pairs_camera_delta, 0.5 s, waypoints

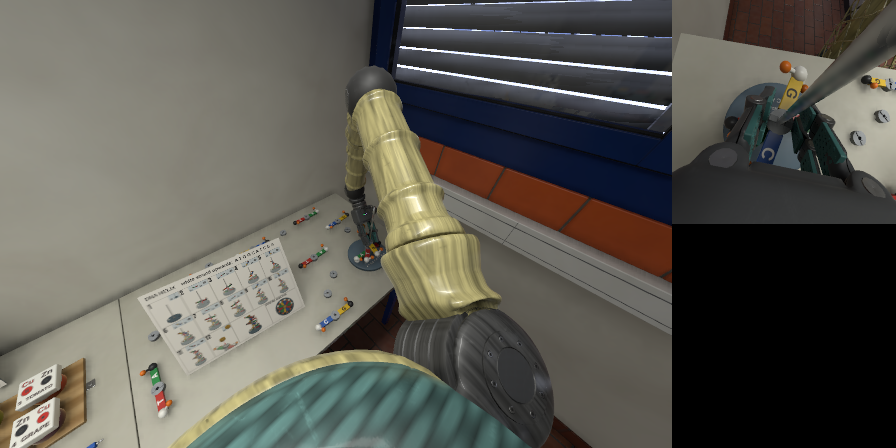R 152 69 994, 31 94 12, -87 33 -36, 33. Base. Head -42 43. Camera 841, 0 -73 -68

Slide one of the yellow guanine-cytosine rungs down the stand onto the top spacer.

position x=+0 y=+5 z=+5 rotation rx=+0.2 ry=-0.1 rz=+0.0 grip=-9 | base forward=+0 left=+0 turn_left=+0.0
